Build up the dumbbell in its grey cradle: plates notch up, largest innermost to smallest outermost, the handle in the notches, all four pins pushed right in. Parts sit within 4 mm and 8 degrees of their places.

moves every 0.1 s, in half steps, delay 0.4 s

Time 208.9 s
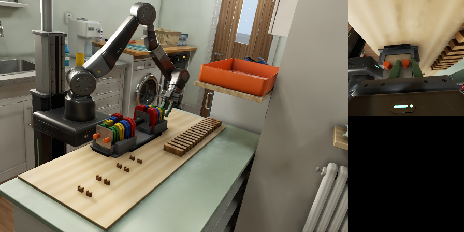C520 R502623581471581449587500451029e462504597

R508416514500502500540
R505406507500502500540
R501410502500500500540
R497430499498500501540
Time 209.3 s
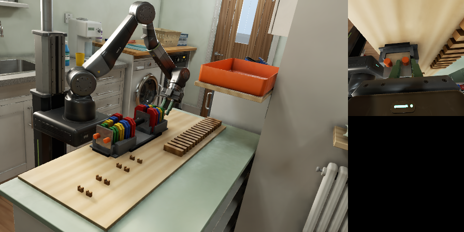C520 R503618583471581449587500451029e459501596

R497454499498500501540
R499478498
hold
hold
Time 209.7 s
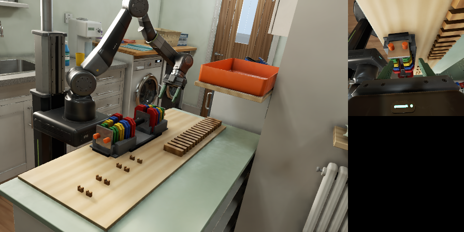C520 R504598585471582450587500450081e450494592

R497500499
hold
hold
hold
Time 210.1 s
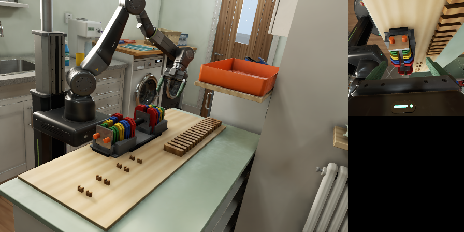C520 R504594585471581449587500450110e449494591

hold
hold
hold
hold
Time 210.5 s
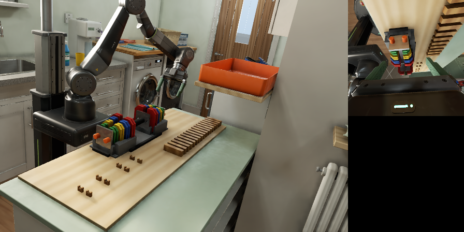C520 R504594585471581449587500450110e449494591

hold
hold
hold
hold
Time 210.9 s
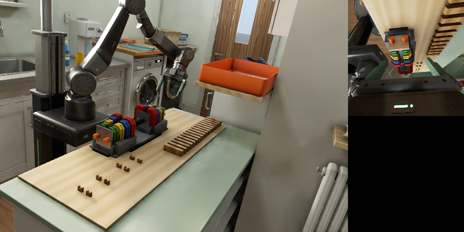C520 R504594585471581449587500450110e449494591

done
